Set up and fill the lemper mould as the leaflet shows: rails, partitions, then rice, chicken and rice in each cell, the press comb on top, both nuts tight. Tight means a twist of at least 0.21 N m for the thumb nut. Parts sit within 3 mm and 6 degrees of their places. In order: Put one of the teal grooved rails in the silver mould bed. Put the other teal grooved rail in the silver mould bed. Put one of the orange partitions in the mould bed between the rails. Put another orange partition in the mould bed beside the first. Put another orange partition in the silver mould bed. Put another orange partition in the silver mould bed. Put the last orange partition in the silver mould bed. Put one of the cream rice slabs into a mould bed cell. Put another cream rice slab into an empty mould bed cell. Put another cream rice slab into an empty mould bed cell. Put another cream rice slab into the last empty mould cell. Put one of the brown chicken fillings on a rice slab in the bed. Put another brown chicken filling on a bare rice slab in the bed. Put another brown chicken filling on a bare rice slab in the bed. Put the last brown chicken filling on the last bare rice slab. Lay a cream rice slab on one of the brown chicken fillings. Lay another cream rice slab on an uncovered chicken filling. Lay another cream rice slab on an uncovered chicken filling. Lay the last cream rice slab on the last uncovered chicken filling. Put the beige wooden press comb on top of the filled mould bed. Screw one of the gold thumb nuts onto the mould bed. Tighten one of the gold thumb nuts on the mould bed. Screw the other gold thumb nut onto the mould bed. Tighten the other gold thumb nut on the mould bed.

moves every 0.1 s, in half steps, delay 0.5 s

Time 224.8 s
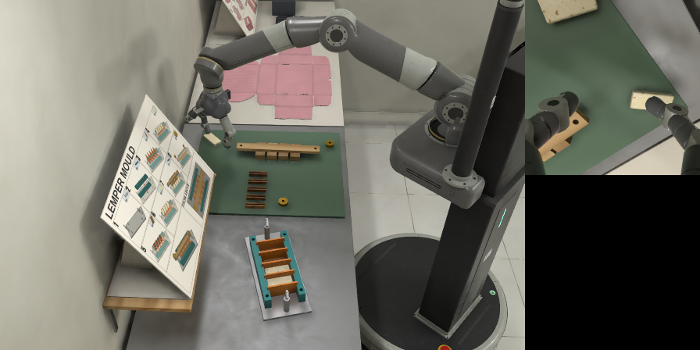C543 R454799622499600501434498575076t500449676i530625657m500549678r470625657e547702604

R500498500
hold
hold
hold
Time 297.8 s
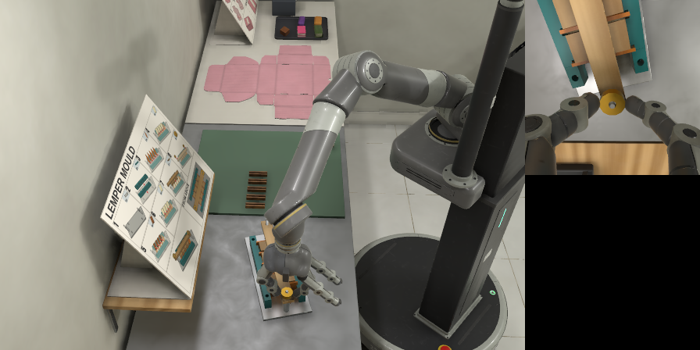C543 R509796457500600500596500470027t500474676i530624657m500524678r470622660e555690536

R498498501500598500500i500492506r500493505
R498498501500598500500i500492505r500494504
R499498502500602500500i500492505r500492505
R499500502500604500500i500492505r500494503
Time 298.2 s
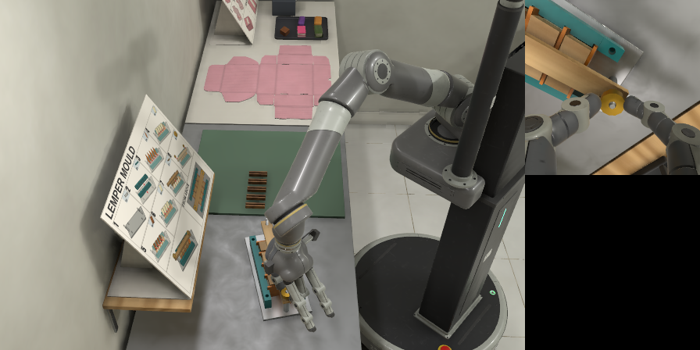C543 R509796458500600500548500412024t500475675i530617663m500522678r470616665e558687534

R499500502500604500500i500492505r500496502
R499498502500604500500i500493504r500496502
R499498502500604500500r500495503
R499498502500604500500
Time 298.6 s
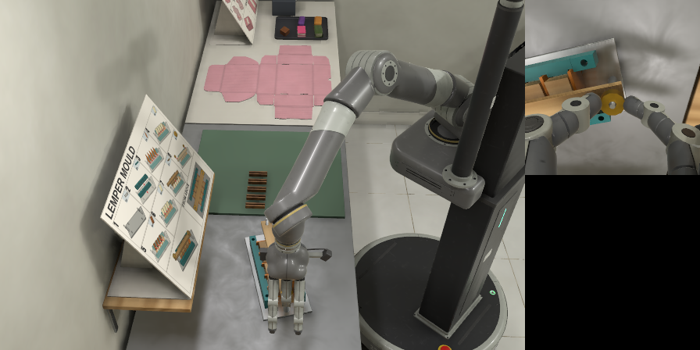C543 R509796458500600500473500404024t500476675i530608670m500522678r470607671e561685530

R499498502502604501500
R499498502502604501500i500498501r500499500
R499500502499606502500
R499498502499606502500
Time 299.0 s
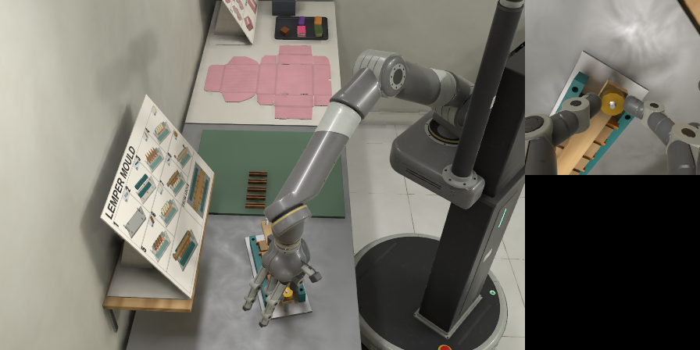C543 R509796457500600500412500452024t500475675i530600675m500522677r470601674e565683526

R499498502500602500500r500498501
R499498502500592500500
R499498502500584500500
R500498500502588501500e512500487
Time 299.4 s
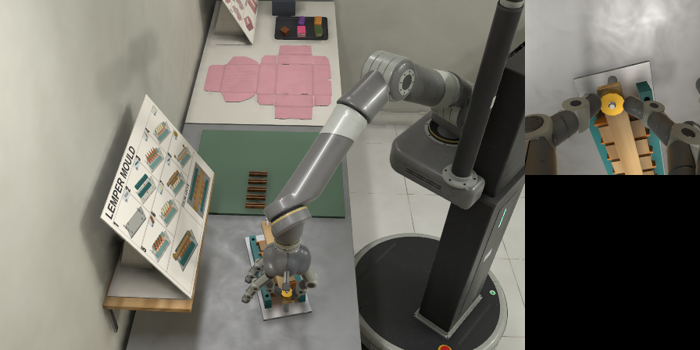C543 R508796458500600500408500540024t500475675i530598675m500522677r470598675e569682522

R500498500502598501500
R499498502499606502500
R502498501499610502500
R500498500500610500500
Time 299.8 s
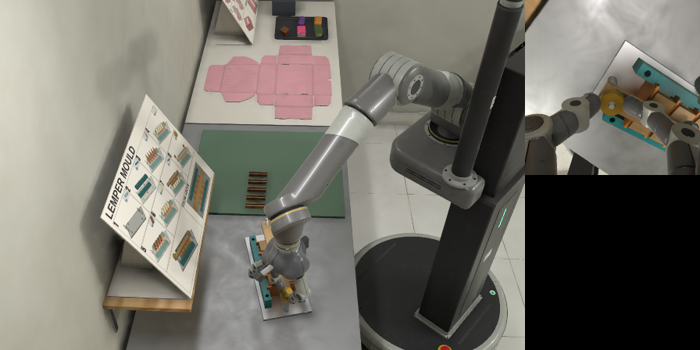C543 R508796458500600500449501586024t500475675i530598676m500521677r470596676e573682518

R500498500500610500500
R500498500502584501500
R500498500502540501500
hold
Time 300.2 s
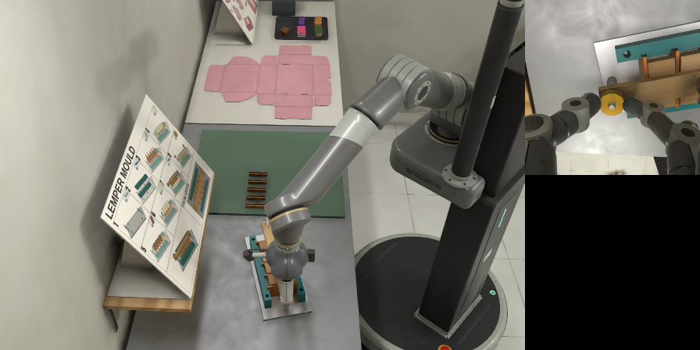C543 R508796458500600500526500597024t500475675i530598676m500522677r470596676e577682514

hold
R499498502500450500500t500505499i500499500m500492498r500499500
R499498502500404500500t500502499m500497499r500499500
R499498502500390500500t500499500i500501500m500501500r500501500
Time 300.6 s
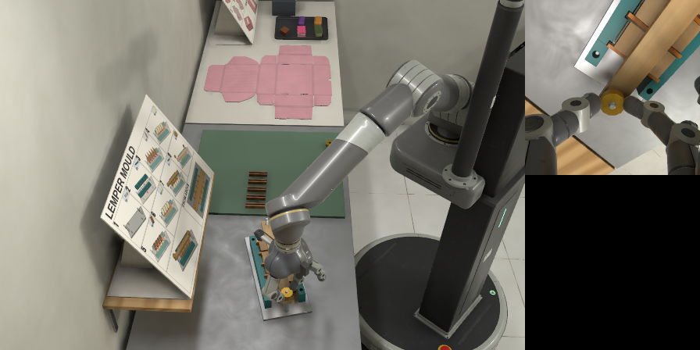C543 R508796458500600500576500565024t500476675i530598676m500522678r470596676e580683510

R502500501500390500500t500498500i500501500m500503500r500501500
R502500499500392500500t500498500m500503500
R502500501501394498500
R501500502501394498500
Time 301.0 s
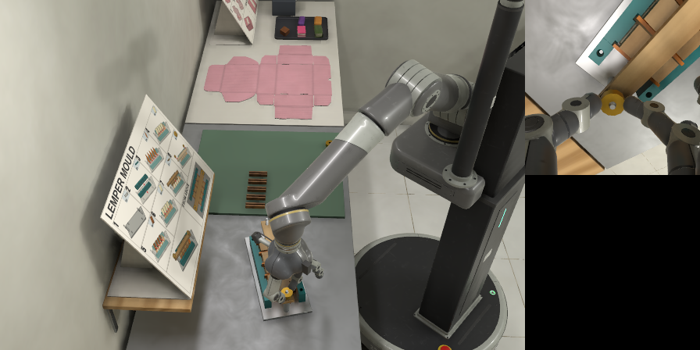C543 R508796458500600500549500587024t500475675i530596676m500522678r470595676e578682512

R500500500498394499500
R500498500498396499500
R500498500501396498500
R500500500501394498500
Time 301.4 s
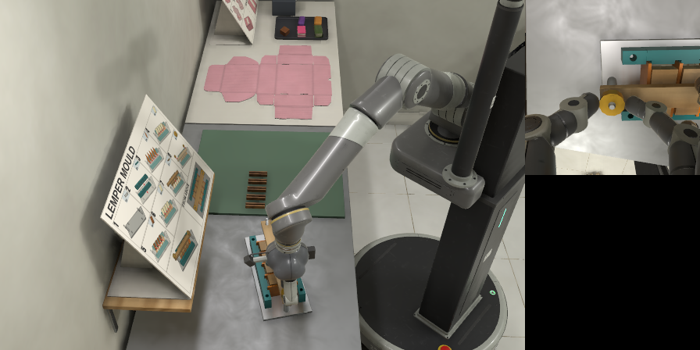C543 R508796458500600501468499595029t500473676i530598676m500525678r470596676e574682517

R500500500500394500500i500507496m500501500r500508496
R501500502500396500500t500499500i500515491r500516491
R501500502500396500500
R500500500501396498500i500512492r500511492
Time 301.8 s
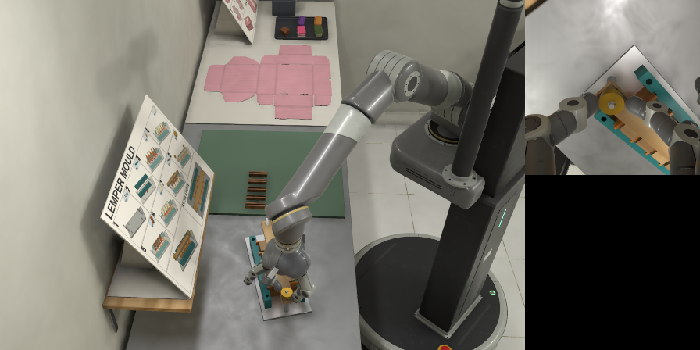C543 R508796458500600500409500542030t500472676i530598676m500525678r470596676e569682522

R500500500501394498500i500510492r500509493
R500500500500396500500i500510492m500501500r500510492
R502498501500398500500i500509493r500510492
R502498501500398500500i500506495r500507494
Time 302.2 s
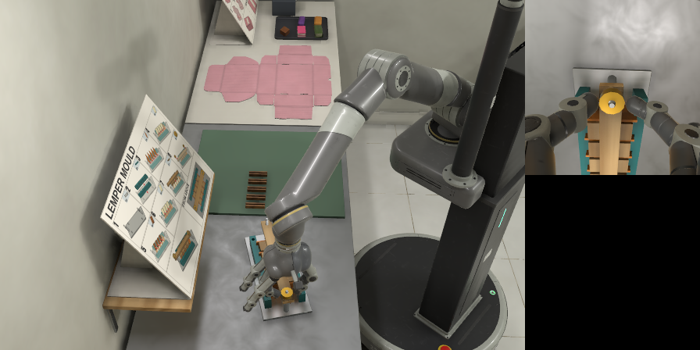C543 R508796458499600500407499463031t500472676i530609669m500526678r470609669e565683526

R499500502500400500500i500503497
R500502500500400500500r500503498
R500500500500400500500i500504496
R500498500500400500500i500505496
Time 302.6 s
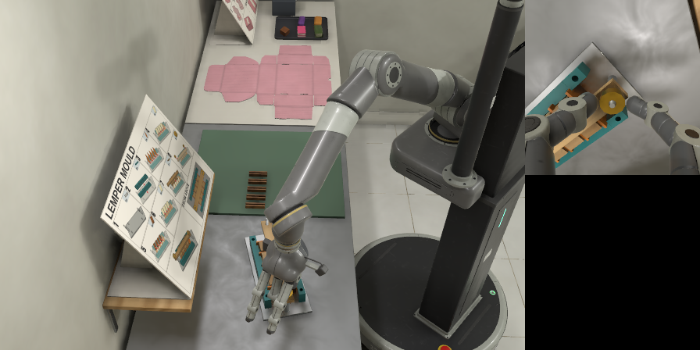C543 R509796458500600500462500407032t500471676i530621660m500527678r470620661e561685530

R499498502500400500500
R500500500500400500500i500505496
R500502500500400500500i500502498e480520517
R500500500500400500500
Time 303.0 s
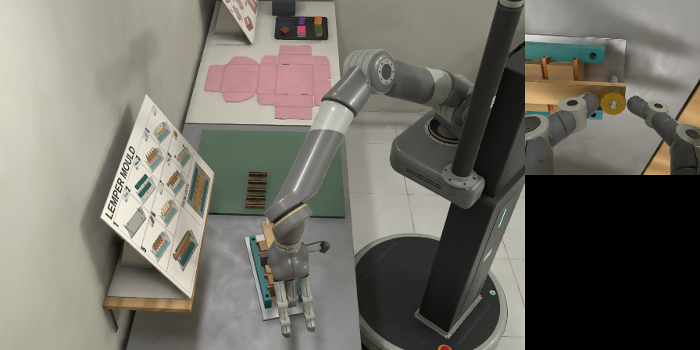C543 R508796458500600500547500412033t500471676i530620661m500527678r470625657e558687534

R499500502500400500500e469532528
R502500499500398500500e455552539
R498500499500414500500e458556536
R498500499500454500500
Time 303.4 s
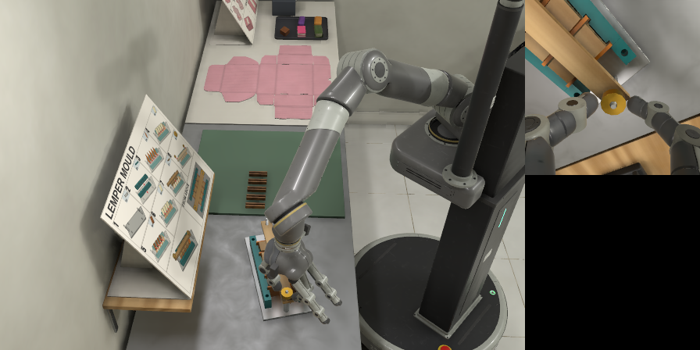C543 R509796458500600500592500461033t500471676i530625657m500527678r470625657e554689537

hold
hold
hold
R501500502500544500500t500505500i500502498m500496500e518474482
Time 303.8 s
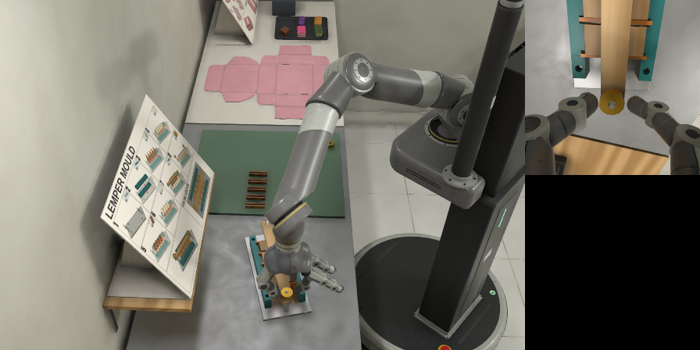C543 R508796458500600500595500533033t500471676i530623659m500527678r470625657e547698544

R502500501500586500500e540446462
R502498499500600500500m500496500e550442450
R499496502500602500500t500501500m500499500
R499496502500602500500t500503498i500500499m500495498r500497502e523478478
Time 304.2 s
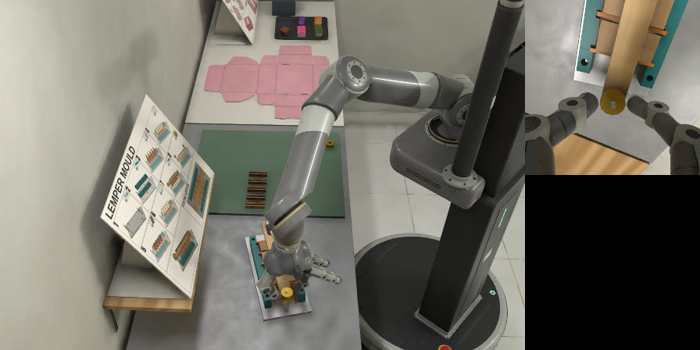C543 R508796458500600500593500538033t500471676i530623659m500527678r470625657e546699545

R499500502500600500500t500506498i500496503m500491497r500493506
R500500500500600500500t500506498i500493506m500490497r500493506
R500498500500600500500t500507498i500493505m500489497r500492506
R500498500500602500500i500495504r500492506
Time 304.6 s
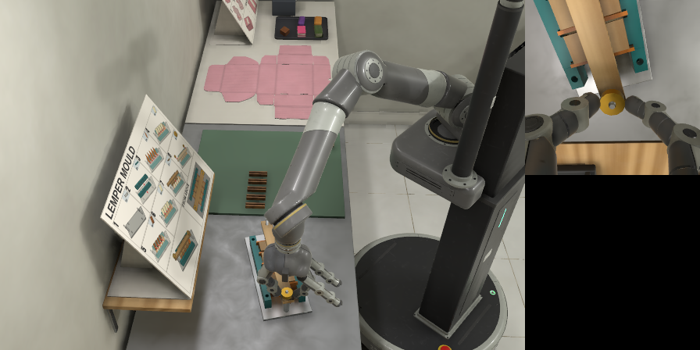C543 R509796458500600500595500468026t500474676i530622659m500524678r470625657e555689537

R500498500502602501500i500496503r500492506
R499498502500600500500i500494504r500492505
R498500501500600500500i500497502r500492505
R499498502500602500500r500492505
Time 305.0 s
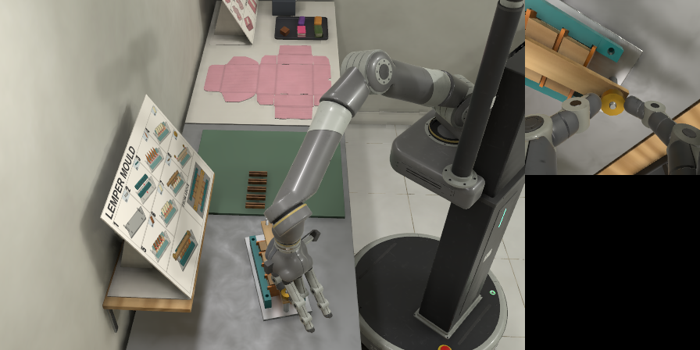C543 R509796458500600500545500411024t500475675i530614666m500523677r470618663e558687533

R499498502500602500500i500499501r500492505
R499498502500604500500i500498501r500492504
R499498502502606501500
R499498502502606501500
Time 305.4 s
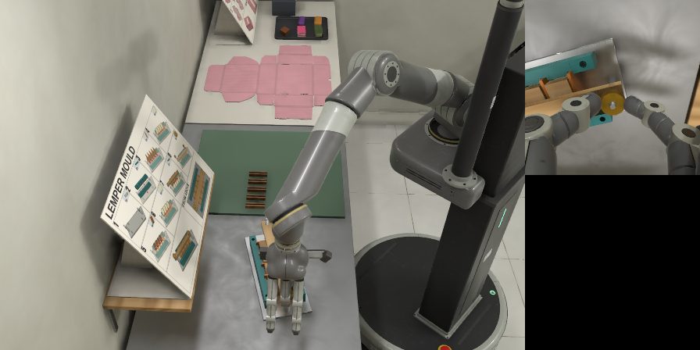C543 R509796458500600500470500405024t500476675i530607671m500523678r470607670e562685529

R499500502499606502500i500498501r500497501
R499500502499606502500i500497502r500497501
R499498502500606500500
R499498502500606500500
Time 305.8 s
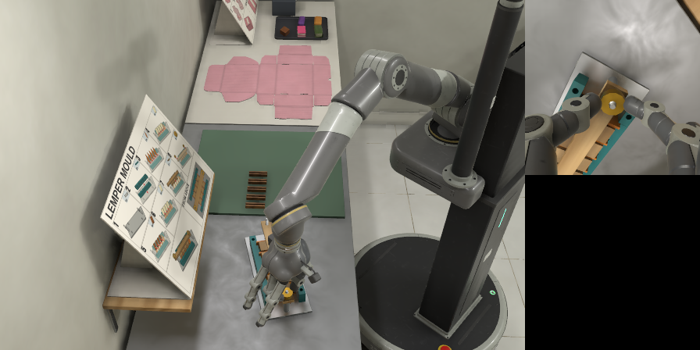C543 R509796458500600500410500456024t500475675i530606672m500523678r470598675e566683525

R499498502500600500500
R499498502500590500500i500501499
R499500502502584501500e509500490
R499498502502590501500
